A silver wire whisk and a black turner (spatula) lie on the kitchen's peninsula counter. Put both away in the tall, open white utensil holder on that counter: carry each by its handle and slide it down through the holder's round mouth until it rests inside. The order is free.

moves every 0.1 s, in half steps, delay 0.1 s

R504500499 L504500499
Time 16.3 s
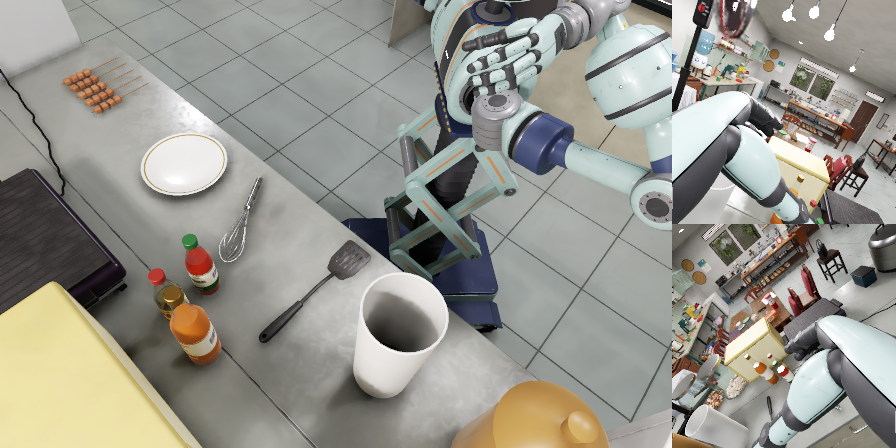C555 R499590504529540413404514474096t515488623i521606624m504606625r487607622e523639592 L554598395408539505517529594096t515512623i521394624m504394625r487393622e644636362

Lm500502500
Li498500500m500519499r500511501
Li496500500m500544485r500542494
Li495500500m502554462r502563467
Lm502539457r503549448
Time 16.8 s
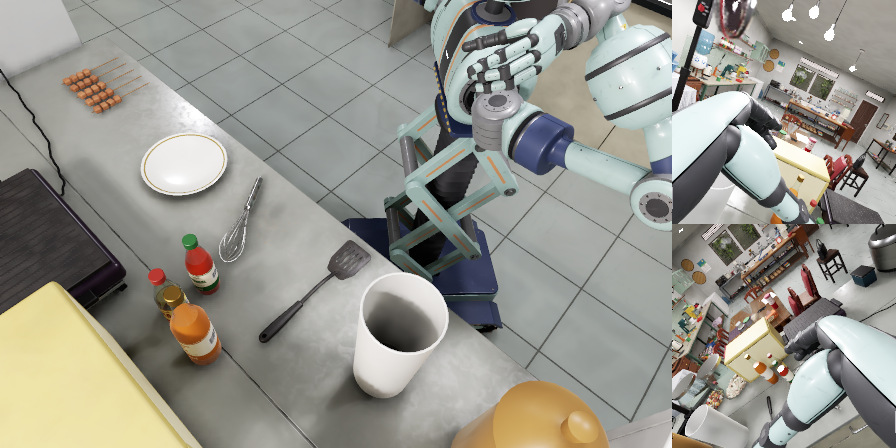C555 R499590504529540413404514474096t515488623i521606624m504606625r487607622e523639591 L554598395408539505517529594080t515512623i517394624m504440608r488439612e644636362

Li498500500m502516470r502521457
Lr501502478
Lm500501494r500500492
Lm500500496r500500497
R503504500 L504504499
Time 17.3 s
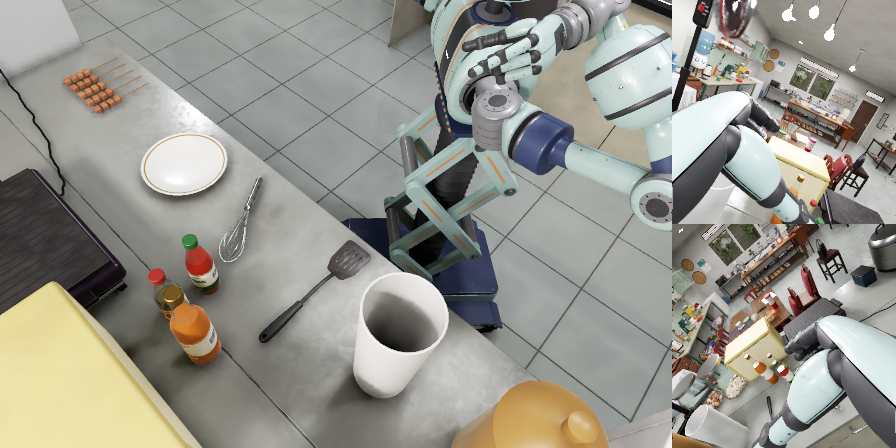C555 R499590504529540413404514474096t515488623i521606624m504606625r487607622e523639591 L554598395408539505517529594072t515512623i515394624m506456575r490460567e644636362

R503518500e492528493 L504518499e490500500
R504534502e492544493 L504534499e490518500
R503546500e492556493 L504546499e490528500
R504544499e492552493 L504544499e489526499
R504536499e494546492 L504536499e490520500
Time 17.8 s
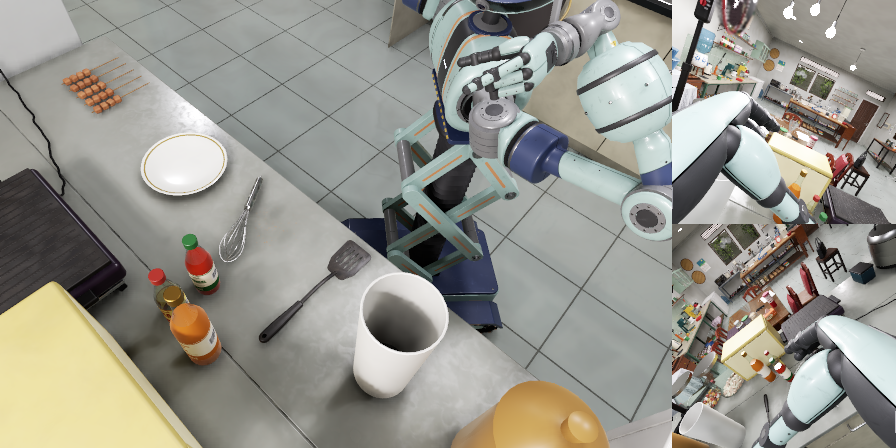C555 R499600504529540413404514474096t515488623i521606624m504606625r487607622e523648592 L554608395408539505517529594072t515512623i515394624m506456575r490460567e643645361

R504522499e493534488 L504522499e494508505
hold
hold
hold
hold
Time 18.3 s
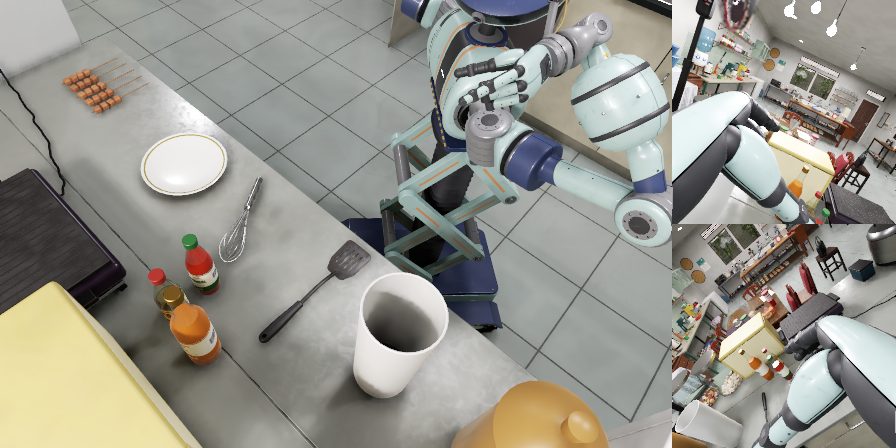C555 R499602504529540413404514474096t515488623i521606624m504606625r487607622e523651591 L554610395408539505517529594072t515512623i515394624m506456575r490460566e644649362

hold
L489506489506498495500t500497501i500503501
L473514475513494490500t500494502i500506502
L451526460519490482500t500491501i500509501
L434538448524486476500t500489501i500510501
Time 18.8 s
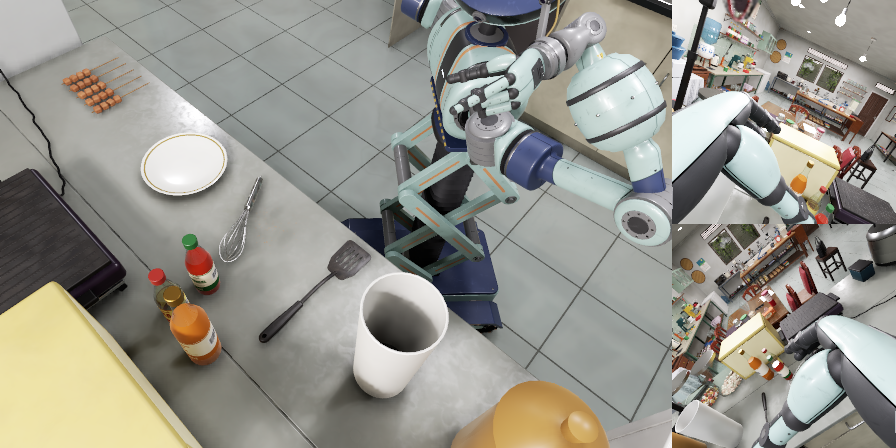C555 R499602504529540413404514474096t515488623i521606624m504606625r487607622e523651591 L548614390411546505516520597062t515506625i515401626m506456575r490460567e641646362

L421548440526486472500t500489500i500510500
L414558438525484473500t500490500i500509500
L415566439522484473500t500491500i500510500
L417570443518484474500t500498500i500502500
L421574447516484475500t501484499i501515499m500500498r500499498
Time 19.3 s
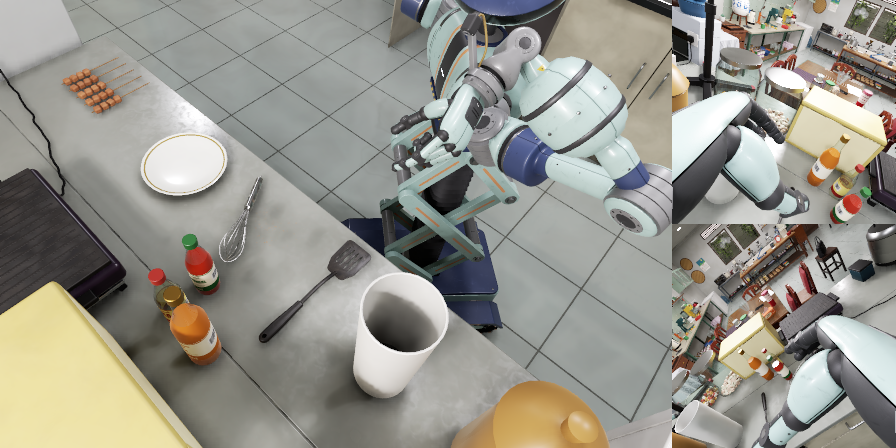C555 R499603504529540413404514474096t515488623i521606624m504606625r487607622e523651591 L525630375425566506504496600041t515492625i515416626m506456575r490460567e629635359

L424582451514484476500t500500499i500501500m500500499r500500499
L426588454513484477500t499500500i499500500m500500501
L430590456510484477500t499503500i499497500m500500501r500500501
L435594459508482478500i499500500
L439598461507480479500
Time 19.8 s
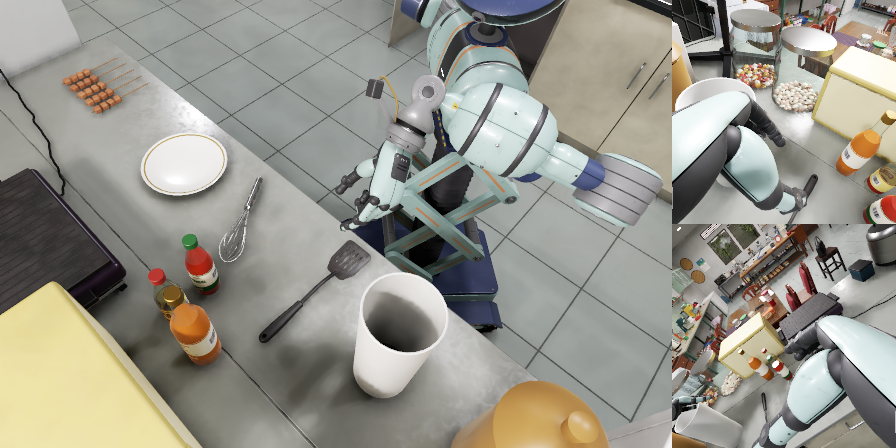C555 R499603504529540413404514474096t515488623i521606624m504606625r487607622e523651591 L505655362441581504486485598035t515488625i515419626m506456574r490460566e610626358

R504498502 L443600463506478478500
L448602462504476479500
L448604462504474479500
L449604464502472480500
L449606464501468482500
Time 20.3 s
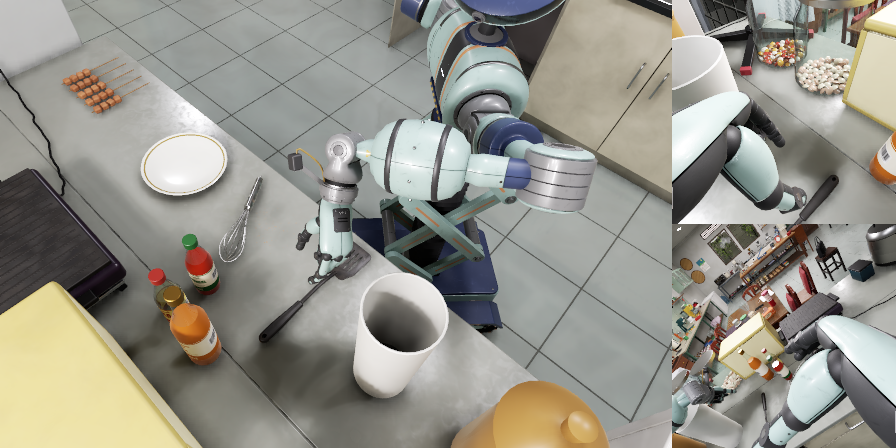C555 R499603504529540413404514474096t515488623i521606624m504606625r487607622e523651592 L490683352459591496461487591035t515488624i514419626m506456574r490460566e583622360

L449606466499464483500
L448608469502464486500
L450608475500466490500
L458604479501470494500
L466596486500474497500
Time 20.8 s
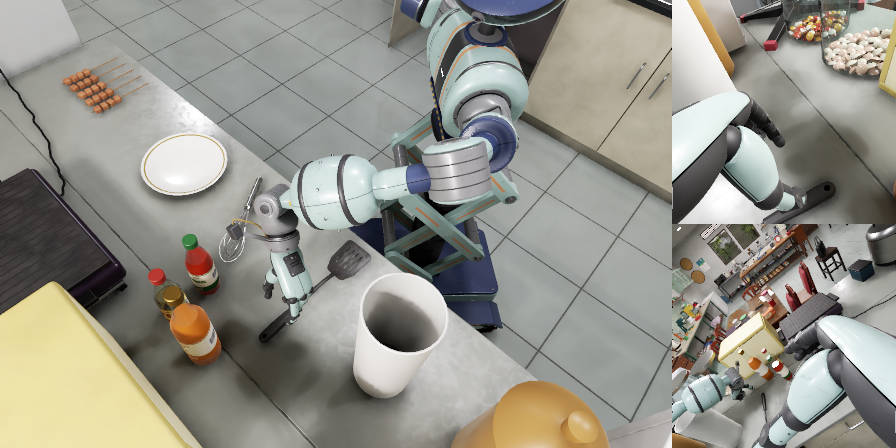C555 R498603504529540413404514474096t515488623i521606624m504606625r487607622e523651592 L476712344473595485433493574035t515488624i514419626m506456574r490460566e550630368

L480574490502484499500
L492550496500492500500
L502522499
L504504499
hold
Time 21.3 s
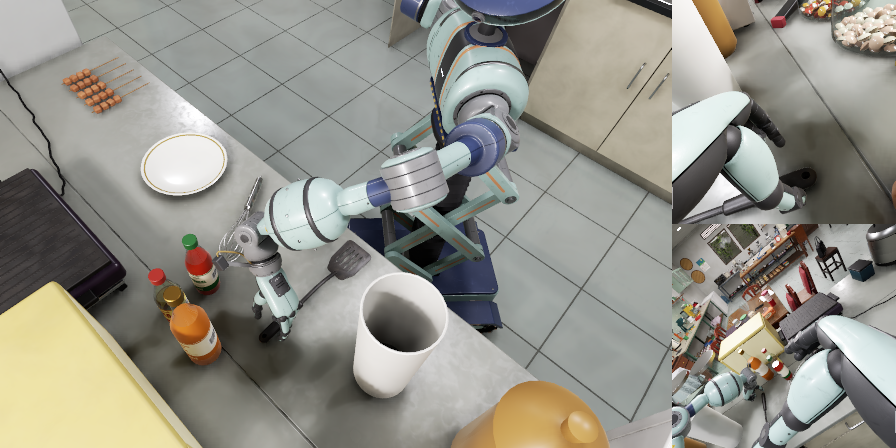C555 R499603504529540413404514474096t515488623i521606624m504606625r487607622e523651592 L473724342475596484427493568035t515488624i514419626m506456574r490460566e541638371

hold
hold
hold
L506496501
L508494501
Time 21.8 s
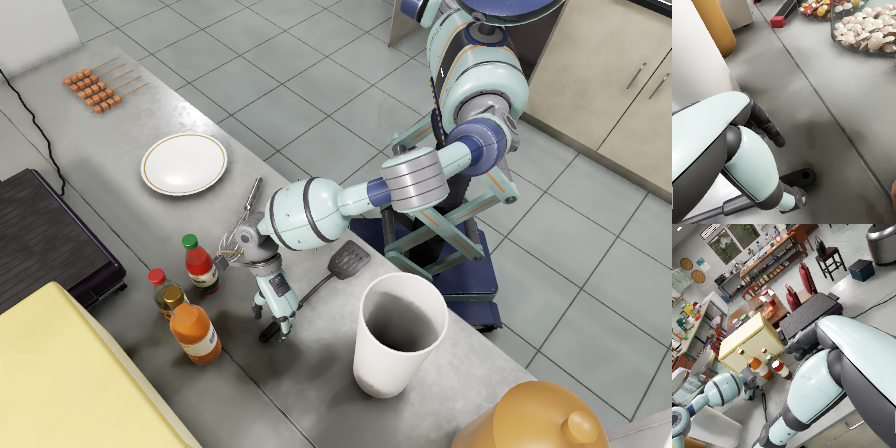C555 R498603504529540413404514474096t515488623i521606624m504606625r487607622e523651592 L473724342475596484427493568035t515488624i514419626m506456574r490460566e541638370

hold
hold
hold
L500512503500502500500t500497500i500503500
L498526507t500495500i500505500
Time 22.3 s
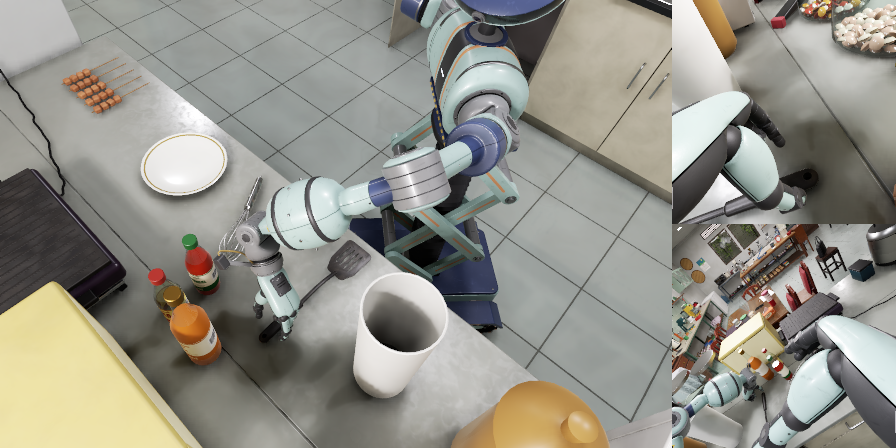C555 R499603504529540413404514474096t515488623i521606624m504606625r487607622e523651592 L473725343475596484428493569034t515487624i514420626m506456574r490460566e541638370

L498534507500502500500
L501536504t500495499i501506499
L504532502t501484498i502517497m500500497r500500497
L506524501t500501500i500501500m501500500r500501500
L504512499t500504501i500495501m500500501r500500501
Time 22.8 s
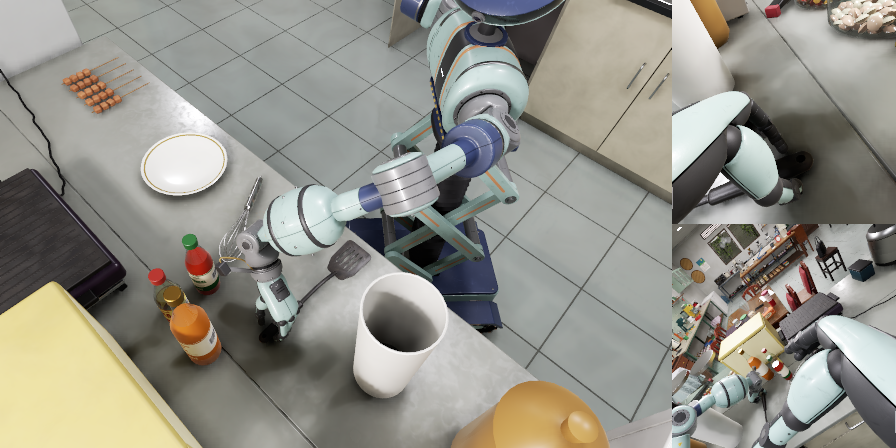C555 R499603504529540413404514474096t515488623i521606624m504606625r487607622e523651592 L472734344475596484428493569015t515475624i516433624m506456573r490460565e538642371

Li499491501
Li499493500
Li499493501
Lt500496500i499499501
L506498498t500493500i500503501
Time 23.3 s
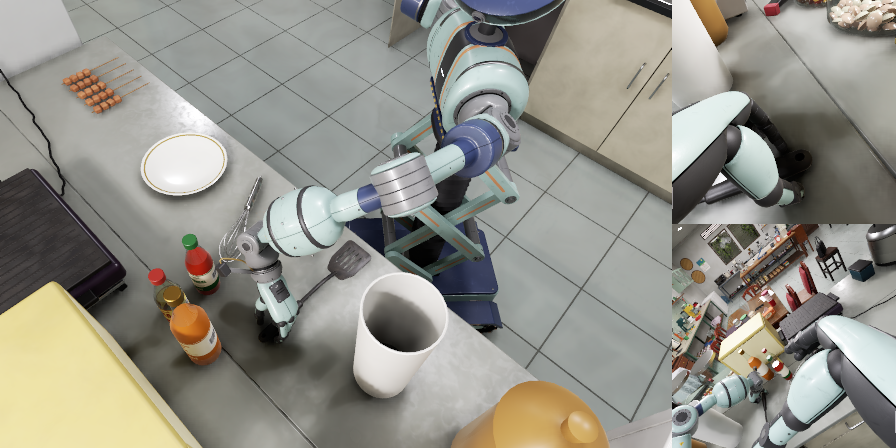C555 R499603504529540413404514474096t515488623i521606624m504606625r487607622e523651592 L472734344475596484428493569025t515481625i515427625m506456574r490460566e538643372

L506498498i500504500
L505498496t500494500i500506500
Lt500495500i500506500
Lt500495500i500506500
Lt500495500i500506500
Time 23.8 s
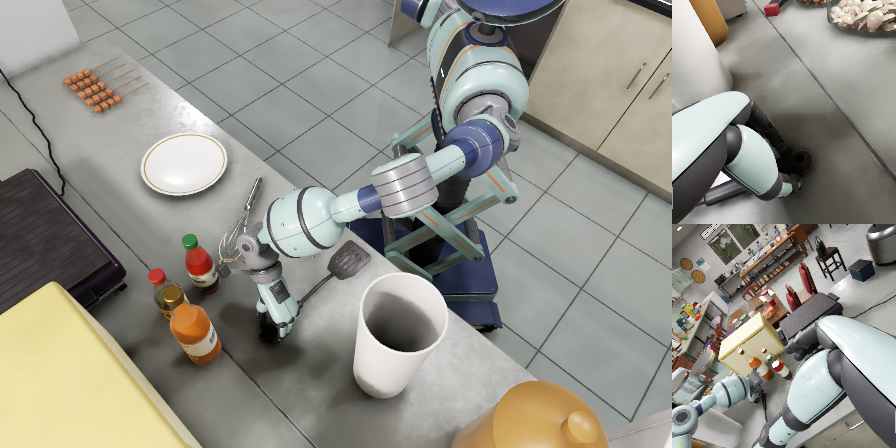C555 R499603504529540413404514474096t515488623i521606624m504606625r487607622e523651592 L472734343475596484428493569012t515472625i515434626m506456574r490460566e538643371

Lt500499499i500502499
Lt500495498i500506498m500500499r500500499
Lt500491497i501510497m500500497r500500497
Lt501488497i502512497
Lm500500497r500500497
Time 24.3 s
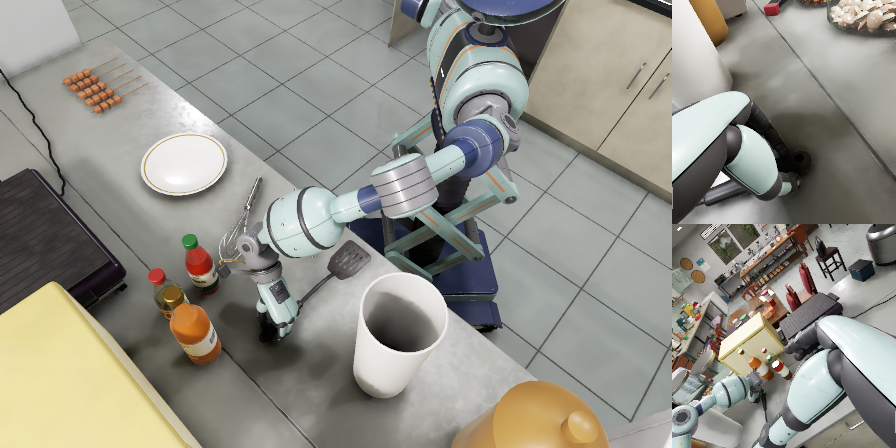C555 R499603504529540413404514474096t515488623i521606624m504606625r487607622e523651592 L472734343475596484428493569010t515471624i515436625m506456572r490460564e538643371

Lm500500497r500500497
Lt501488497m500500497r500500497
Lm500500497r500500497
L504494499
L502478503498502501500t501490497i501509497m500500497r500499497
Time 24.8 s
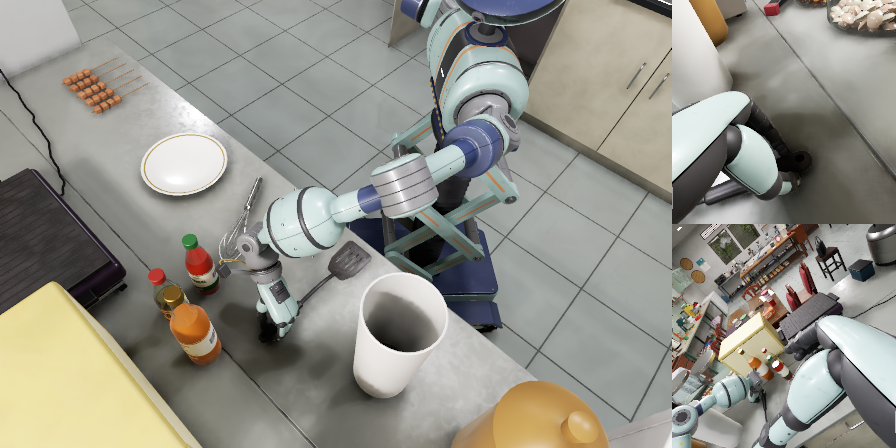C555 R499603504529540413404514474096t515488623i521606624m504606625r487607622e523651592 L472734343475596484428493569010t515471624i516436625m506456568r490460559e538643371

L499458508497504502500m500500497
L498430517495508504500t501491498m500500497r500499498
L497410525494512505500i501509498m500499497r500499498
L499394538492514506500t500492498i500508498r500499499e512468509
L505388549491516505500t500495499i500505499m500499500r500499500e519478498
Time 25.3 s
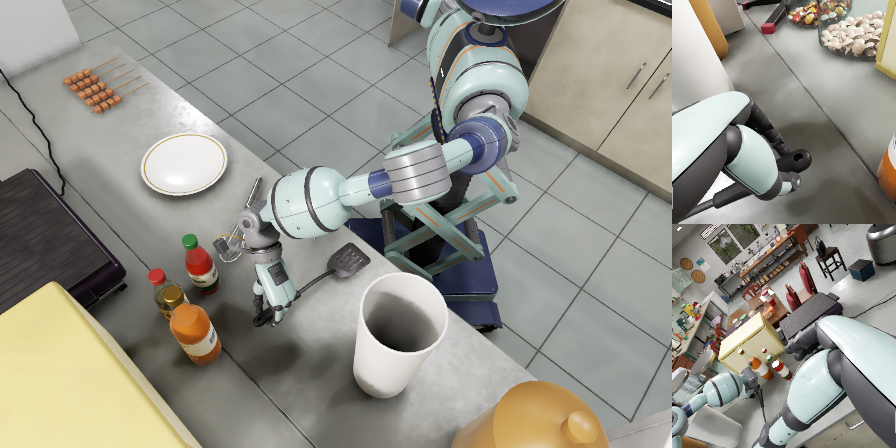C555 R499603504529540413404514474096t515488623i521606624m504606625r487607622e523651592 L470715349470594482435494575011t515471624i515435625m506455563r490458556e544632371

L513386556492516503500t501494499i501506499m500500502r500500501e520472502
L518388562492518503500i501507498e516452523
L529394566494518502500t501492498i501508498e516442533
L540398571493516501500i501509498m500500499e520446532
L551404572494514499500r500499499
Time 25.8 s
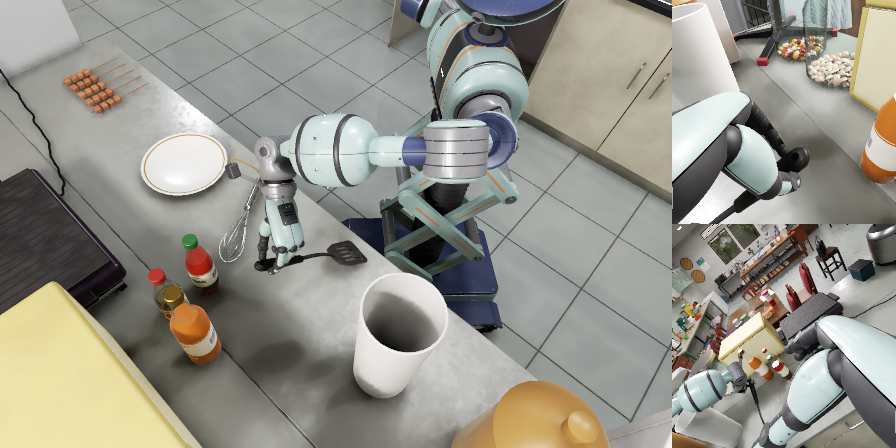C555 R498603504529540413404514474096t515488623i521606624m504606625r487607622e523651592 L475687366464592481448497585010t515471624i515435625m506455564r490458557e557619373

L562412571497514500500
L574420566499514498500m500500499
L582426563499512498500
L588426558498510501500t500491498i501509498
L591422551496508505500i501504499
